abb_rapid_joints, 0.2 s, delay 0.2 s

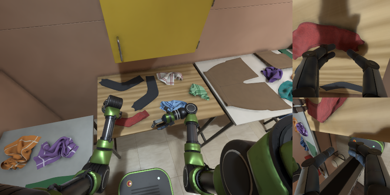R joints 17 -3 96 82 -111 89, 411 -123 849, -6 67 -74, 6 -74 -67, 34, tips 0 -26 145, 12 25 147, -12 25 146. L joints -16 8 96 -34 -95 -94, 540 140 822, 10 -14 -99, 30 95 -10, 28, tips 0 23 145, 12 -22 146, -12 -22 146. Torso joints 626. Base. Head -9 54. Camera 105 -12 1622, 57 -9 -82, -15 -99 0
T_ROB_R: MoveAbsJ [16.6,-3.1,95.6,82.3,-111.4,89.5], vmax, fine, tool0;
T_ROB_R: g_MoveTo 34.0;
T_ROB_R: Set_thumb [0.0,-26.0,145.4];
T_ROB_R: Set_index [11.5,25.1,146.7];
T_ROB_R: Set_middle [-11.5,25.2,146.4];
T_ROB_L: MoveAbsJ [-15.7,8.2,96.1,-34.2,-95.1,-94.4], vmax, fine, tool0;
T_ROB_L: g_MoveTo 27.7;
T_ROB_L: Set_thumb [0.0,22.6,145.5];
T_ROB_L: Set_index [11.5,-22.2,146.4];
T_ROB_L: Set_middle [-11.5,-22.2,146.4];
Set_torso [626.3];
Set_base [0.0,0.0,0.0];
Set_head [-8.7,54.5];

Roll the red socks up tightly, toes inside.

T_ROB_R: g_MoveTo 34.1;
T_ROB_R: Set_thumb [0.0,-26.0,145.3];
T_ROB_R: Set_index [11.5,25.0,146.7];
T_ROB_R: Set_middle [-11.5,25.5,146.3];
T_ROB_L: MoveAbsJ [-16.4,10.2,93.4,-39.4,-93.9,-106.5], vmax, fine, tool0;
T_ROB_L: g_MoveTo 26.7;
T_ROB_L: Set_thumb [0.0,22.7,145.5];
T_ROB_L: Set_index [11.5,-21.6,146.4];
T_ROB_L: Set_middle [-11.5,-22.0,146.4];
Set_head [-8.7,54.4];
